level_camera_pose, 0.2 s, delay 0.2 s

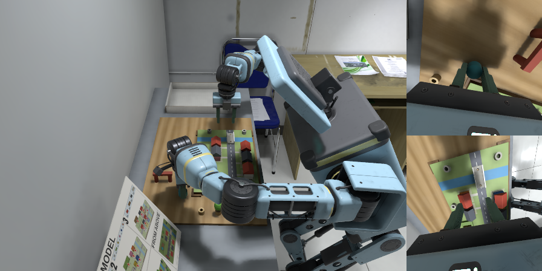R 87 791 1162, 0 100 0, 100 0 -3, 51. L -86 913 870, 0 100 0, -15 0 99, 32. Base. Camera 952, -1 60 80, 100 1 0
R522698541500600500600500497051 L479728467500600500485500599032 B500500500

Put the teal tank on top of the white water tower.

L488708474500600500485500599028
